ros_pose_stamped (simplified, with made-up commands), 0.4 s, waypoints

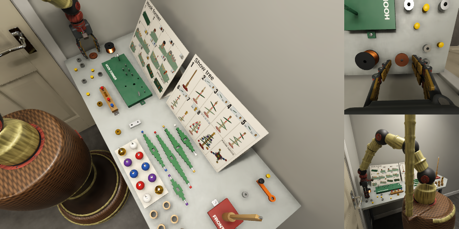R 528 368 36, -1 0 -100, -99 16 1, 66. Base. Camera 289 -555 877, 32 33 -89, 73 -68 1
pose: {position: {x: 0.5280, y: 0.3679, z: 0.0364}, orientation: {x: 0.648, y: -0.761, z: -0.002, w: 0.006}}
gripper: {position: 0.0657}
base: {forward: 0.0000, left: 0.0000, turn_left: 0.000}

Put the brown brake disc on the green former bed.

pose: {position: {x: 0.5268, y: 0.3675, z: 0.0161}, orientation: {x: 0.648, y: -0.761, z: -0.002, w: 0.006}}
